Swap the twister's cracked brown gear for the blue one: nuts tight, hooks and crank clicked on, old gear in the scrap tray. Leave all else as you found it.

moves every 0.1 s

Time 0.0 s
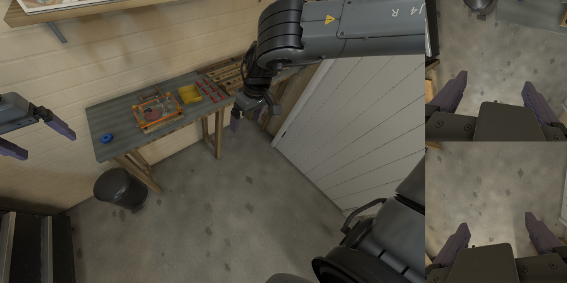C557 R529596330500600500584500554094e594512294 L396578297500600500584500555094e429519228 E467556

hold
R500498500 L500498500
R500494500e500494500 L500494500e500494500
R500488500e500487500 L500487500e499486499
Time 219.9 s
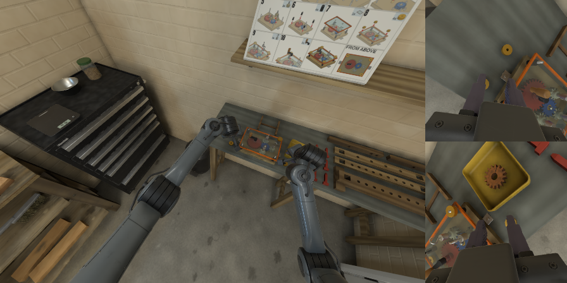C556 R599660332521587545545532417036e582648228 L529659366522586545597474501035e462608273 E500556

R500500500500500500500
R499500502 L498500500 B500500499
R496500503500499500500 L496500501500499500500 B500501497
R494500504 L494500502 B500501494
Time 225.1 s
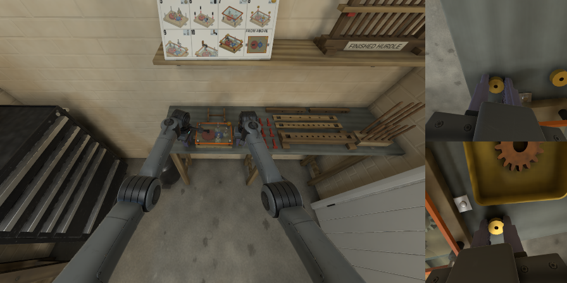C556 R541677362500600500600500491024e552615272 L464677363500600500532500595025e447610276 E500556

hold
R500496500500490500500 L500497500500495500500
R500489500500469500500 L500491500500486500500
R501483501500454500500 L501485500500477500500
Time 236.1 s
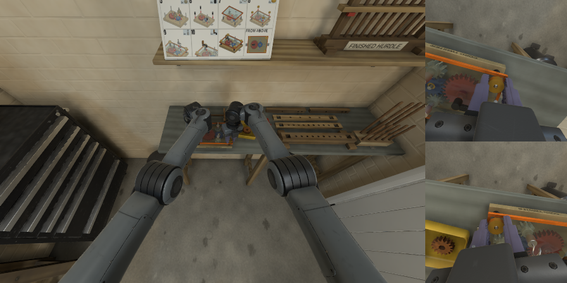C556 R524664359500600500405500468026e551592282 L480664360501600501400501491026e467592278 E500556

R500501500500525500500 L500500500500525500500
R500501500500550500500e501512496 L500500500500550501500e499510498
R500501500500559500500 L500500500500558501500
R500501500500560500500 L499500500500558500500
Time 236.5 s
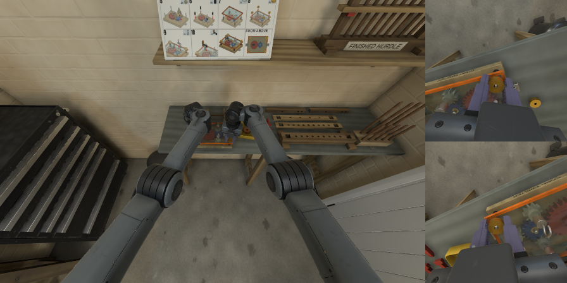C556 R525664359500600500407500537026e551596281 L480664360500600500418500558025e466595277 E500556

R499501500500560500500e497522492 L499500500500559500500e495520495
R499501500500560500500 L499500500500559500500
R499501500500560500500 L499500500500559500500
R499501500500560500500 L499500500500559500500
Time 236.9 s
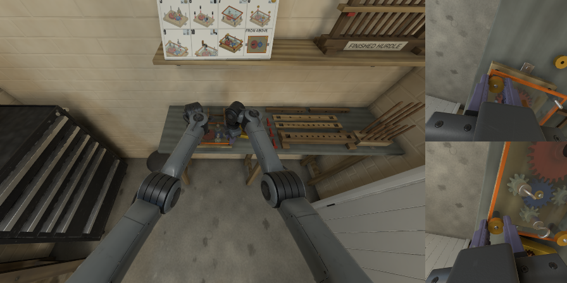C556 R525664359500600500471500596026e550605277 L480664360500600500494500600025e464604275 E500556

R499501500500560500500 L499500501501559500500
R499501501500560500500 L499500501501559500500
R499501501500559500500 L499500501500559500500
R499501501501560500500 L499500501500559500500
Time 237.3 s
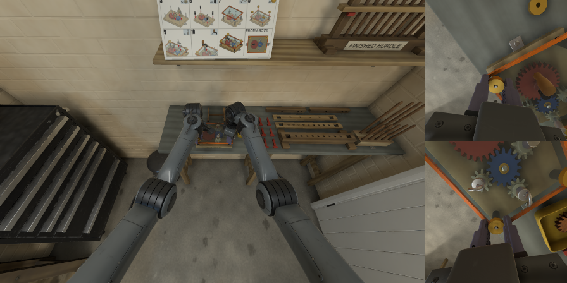C556 R525664359500600499556500583026e547612273 L480664360500600500575500567025e460610273 E500556

R499501501501560500500 L499500501501558500500
R499501501501560500500 L499500501501559499500
R499501502501560500500 L499500501500559499500
R499501502501560500500 L500500502500559500500
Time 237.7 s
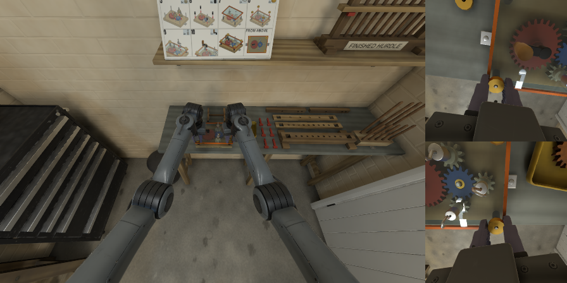C556 R525664359500600499600500507026e545615271 L480664360500600500599500483025e457613272 E500556

R499501502501560500500 L500500502500559500500
R500501502500560499500 L500500502500559499500
R500501502500559499500 L500500501500558499500e493486509
R500501502501560499500 L500500501500559499500
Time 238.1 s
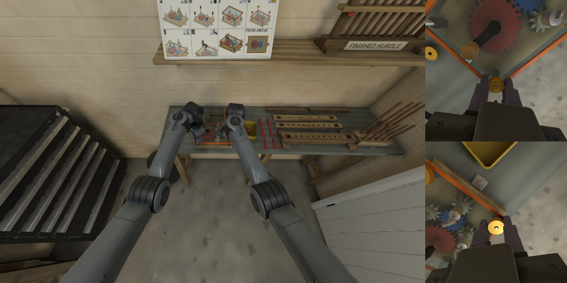C556 R524664359500600499568500426026e542612272 L480664360500600500548500413025e454609275 E500556

R500501502501560499500 L500500501500559499500
R500501501501560500500 L501500501500559499500
R501501501500560500500 L501500501500559500500
R501501501500560500500 L501500501500559500500
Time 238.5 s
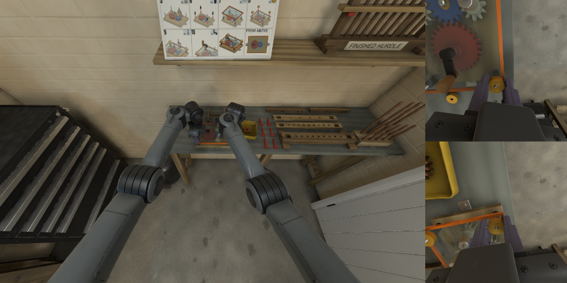C556 R524664359500600500484500401026e538605275 L480664360500600500461500408025e452599280 E500556

R501501501500559499500 L500500500500558500500
R501501501500559499500 L500500500500558500500e500487504
R501501500500560500500 L500500500500559500500e500496501
R501501500500560500500 L500500500500559500500e501500500
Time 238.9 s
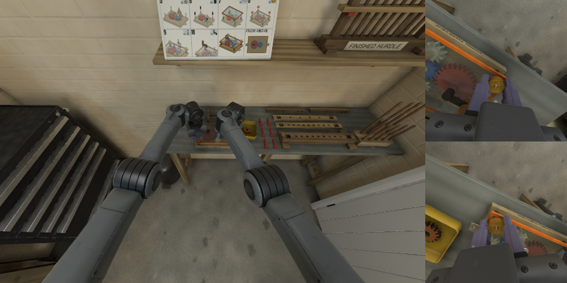C556 R524664359500600500413500451026e535596277 L480664360500600500404500472025e451593281 E500556

R500501500500560499500e499491502 L500500500500559500500e500499500
R500501500500557499510e499498500 L500500500500556500510e500499500
R500501500500541500509 L500500500500541500500
R500501500500523500500 L500500500500524500500
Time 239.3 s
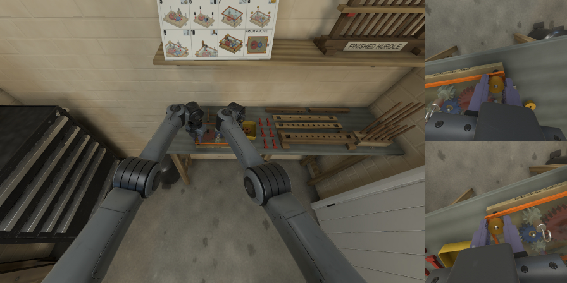C556 R525665359500600500402500520028e535594278 L480664360500600500409500542025e451593282 E500556

R500501500500510499500 L499500500500511500500
R499500500500503500500
R499500500
L501500500
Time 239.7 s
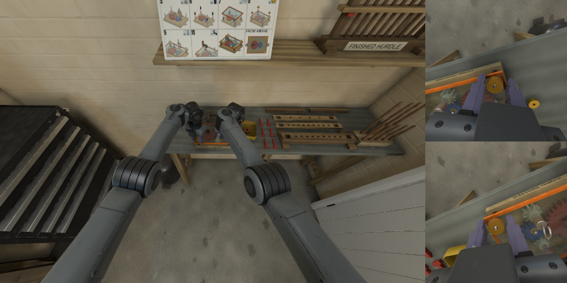C556 R524665359500600500403500525035e535593278 L480664360500600500412500547035e451592282 E500556

hold
hold
hold
R500500500500475500500 L500500500500475500500
R500500500500450500500 L500500500500450500500e499514496
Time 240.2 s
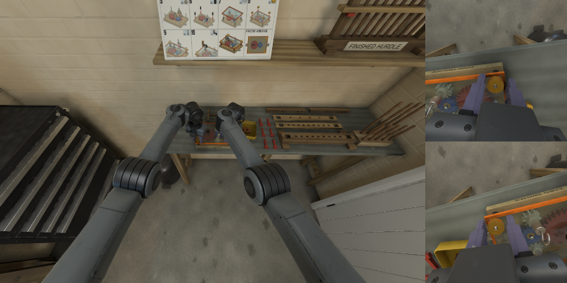C556 R524665359500600500400500499035e535594278 L480664360500600500403500522035e451593282 E500556

R501500500500442500500 L500500500500442500500
R501500500500442500500 L500501499500441500500
R500500500500441500500e505522494 L500500500500441500500e503523491
R500500500500441500500 L500500500500441500500
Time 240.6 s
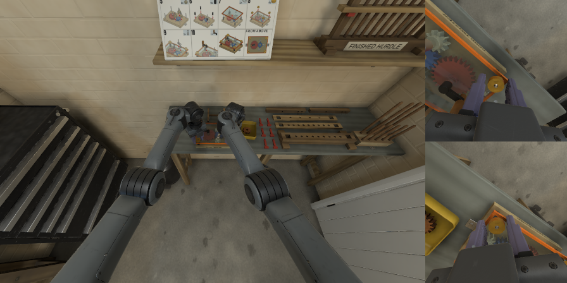C556 R524665359500600500438500421035e536601276 L480664360500600500422500438035e452602279 E500556

R500501499500441500500 L501500499500441500500
R500500500500441501500 L501500500500441500500
R500501500500442501500 L500501500500442500500
R500500500500442500500 L500500500500442500500
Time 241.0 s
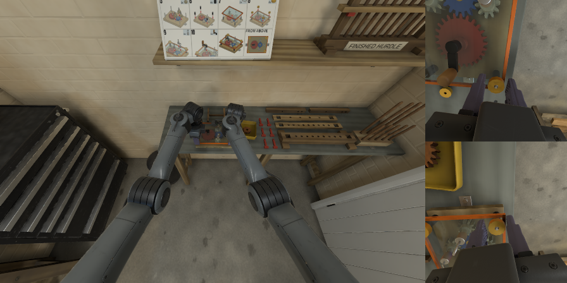C556 R524665359500600500523500403035e540610273 L480664360500600500500500400035e455610274 E500556

R500500500500442500500 L500500500500442500500
R500500500500442501500 L500500500500442500500
R500500501500441501500 L500500500500441501500
R501501500500441500500 L500501500499441500500
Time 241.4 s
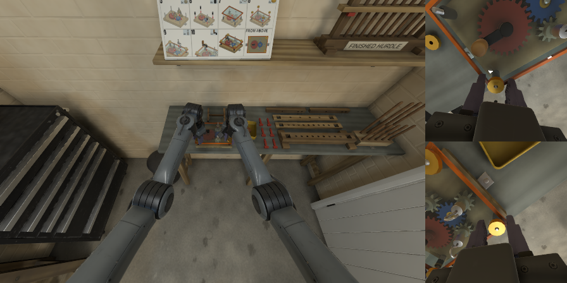C556 R524665359500600500591500458035e544614271 L480664360500600500579500438035e457613272 E500556

R500500500500442500500 L500500501500442500500
R500500500500442500500 L500499501500442501500
R500500500500442500500 L500500500500442500500
R500500500499442500500 L500500500500442500500e510486504
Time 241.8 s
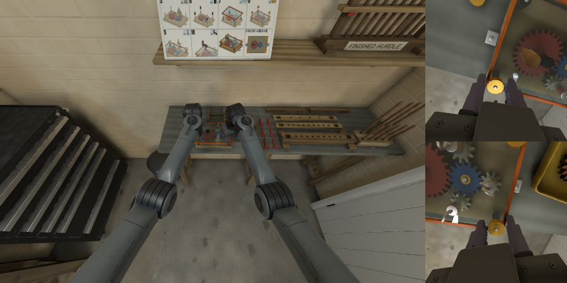C556 R525665359501600500590499544035e546615271 L480664360501600500597499523035e460611273 E500556

R500500500499442500500 L500500500500442500500
R500499501500441501500 L500499501500441501500
R500500500500441501500 L499500500499441501500
R499499500500442500500 L500500500500442500500
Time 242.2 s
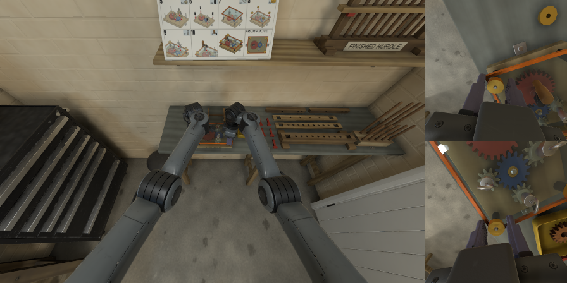C556 R524665359500600500521500598035e548610275 L480664360500600500543500590035e465601275 E500556

R500500501500442500500 L500500500500442500500
R500500500500442500500 L500500499500442500500
R500500500500442500500 L501499500500442500500e502490503
R500500500499441500500 L500500500500441500500e501496501
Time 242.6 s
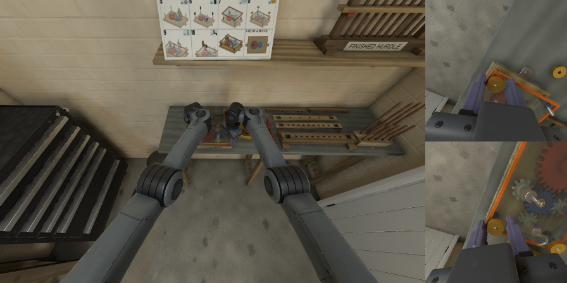C556 R524665359500600500437500578035e551600279 L480664360500600500457500590035e466594277 E500556

R500500500499441500500 L499500500500441500500e500500500
R500499500500441500500 L500499501500441500500e500499500
R500500499500442500500e501494502 L500500500499441500500e499501500
R500500500500445500480e501497501 L500500500500444500479
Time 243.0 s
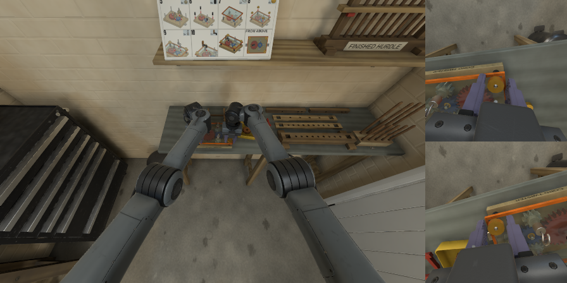C556 R524665359500600500400500500035e551593282 L480664360500600500403500522035e466594277 E500556

R500500500500459501500 L500501500500459500500
R500499501500476500500 L501500501500477500500
R501500500500490500500 L500500500500490500500
hold
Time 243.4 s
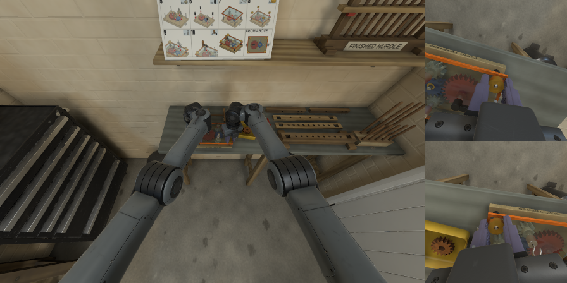C556 R524665359500600500405500468025e551592282 L480664360500600500400500491025e467592278 E500556

hold
R500501500
hold
hold
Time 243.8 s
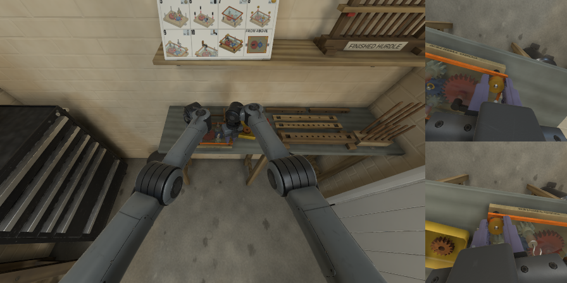C556 R524665359500600500405500469025e551592282 L480664360500600501400500491025e467592278 E500556

R500501500500525500500 L500500499500525500500
R500500500500550500500e501512497 L500500499500550500500e499511497
R500500499500558500500 L500500500500559500500
R500500499500559500500 L499500500500559500500e496516496
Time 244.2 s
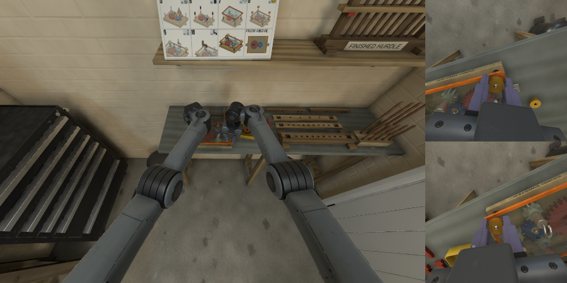C556 R525665359500600500407500538024e551596281 L480664360500600500418500557025e466596277 E500556

R499500500500559500500 L499500500500559500500
R499500500500559500500e495523490 L499500500500560500500e491523494
R499501500500559500500 L499500500500560500500
R499501500500559500500 L499500500500559500500
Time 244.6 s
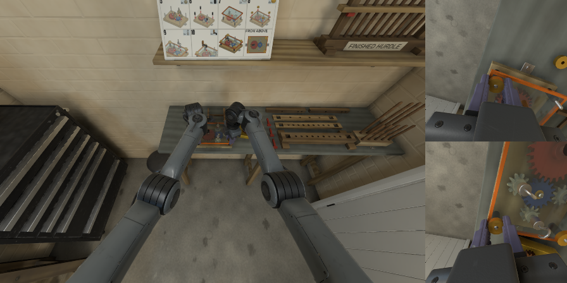C556 R525665359500600500472500596024e550606277 L480665360500600500494500600025e463605274 E500556

R499501500500559500500 L499500500500559500500
R498501500500559500500 L499500501500560500500
R498501501500559500500 L499500501500560500500
R498501501500559500500 L499500501501559500500
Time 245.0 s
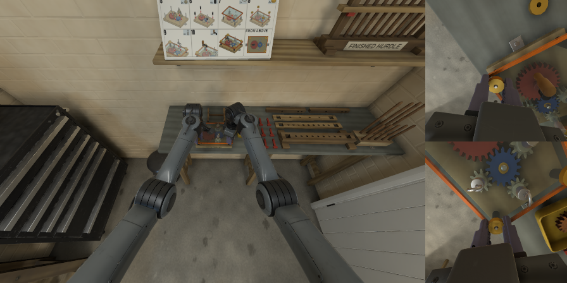C556 R525665359500600499557500582024e547612273 L480665360500600500574500567025e459611273 E500556

R498501501501559500500 L499500501501559500500
R499501502501559500500 L499500501500559500500
R499501502501559500500 L499500501500559500500
R499501502501559500500 L500500501500559500500
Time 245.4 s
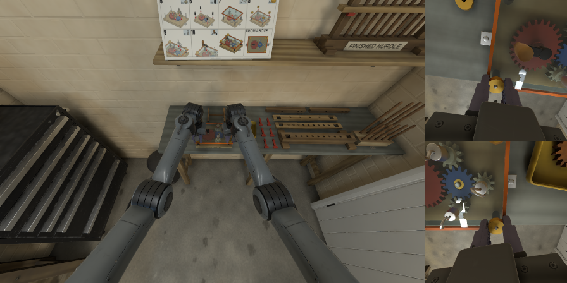C556 R525665359500600499600500506024e545615271 L480665360500600500599500484024e456612273 E500556

R499501502501559500500 L500500501500559500500
R500501502501559500500 L500500501500559500500
R500501502501559499500 L500500501500559500500
R500501502500559499500 L500500501500559500500
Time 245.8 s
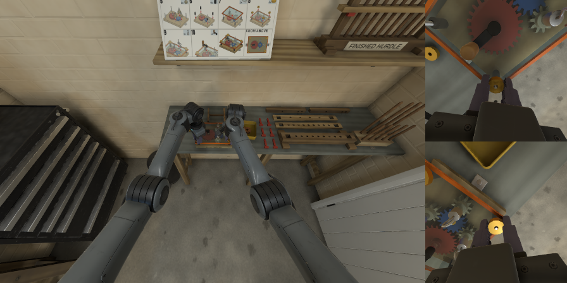C556 R524665359500600500567500426024e542613272 L480665360500600500548500412024e454608275 E500556

R500501502500559500500 L500500501500559500500
R501501502501558499500 L500500501500559500500
R501501501500559499500 L500500501500559500500
R501501501500559500500 L500500500500558500500
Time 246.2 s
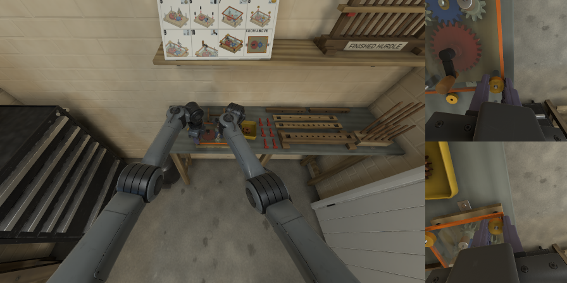C556 R524665359500600500484500401024e538605275 L480665360500600500461500408024e452598280 E500556

R501501501500559500500 L500500500500558500500
R501501500500559499500 L500500500500559500500e500491503
R501501500500559499500 L500500500500559500500e500500500
R501501500500559499500 L500500500500559500500e500501500
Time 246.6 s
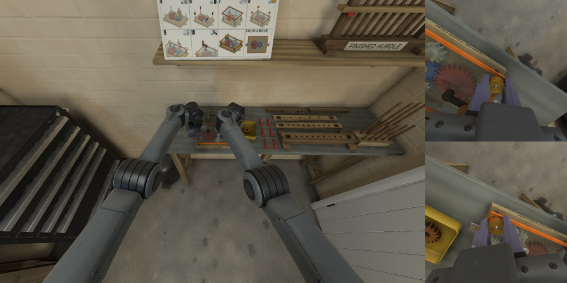C556 R524665359500600500413500451024e535596277 L480665360500600500404500472024e451594281 E500556

R501501500500559499500e499492502 L500500500500559500500e500501500
R500501500500556500511e500498500 L500500500500556500511e500498501
R500501499500541500500 L500500500500541500500
R500501499500523499500 L500500500500524500500
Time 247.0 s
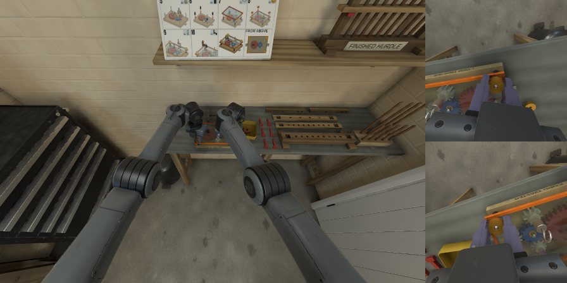C556 R525665359500600500402500520032e535594278 L480665360500600500409500542024e451593282 E500556

R500501499500510500500 L500500500500510500500
R500499501500503500500 L500500500500503500500
hold
hold
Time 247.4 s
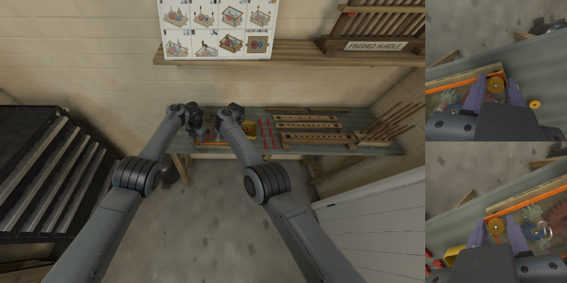C556 R524665359500600500403500525035e535593278 L480665360500600500412500547035e452592282 E500556

hold
hold
R500500500500475500500 L500500500500475500500e500507498
R500500500500450500500e501512497 L500500500500450500500
R500501499500442500500 L500500500500441500500
